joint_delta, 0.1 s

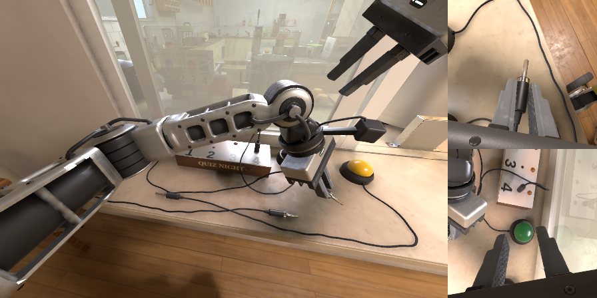R joints 102 62 -57 106 -70 101 -49, 406 -239 291, 30 37 -88, 92 13 37, 34. L joints 80 -7 -73 90 -92 74 -43, 301 -224 107, -19 -54 -82, -71 65 -27, 14. Torso joints 389. Base. Head -3 40. Camera 125 -5 372, 76 -4 -64, -5 -100 0

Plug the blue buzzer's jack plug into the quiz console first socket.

R503497500496500503500500 L560560526544529584391486 T498 B500500500
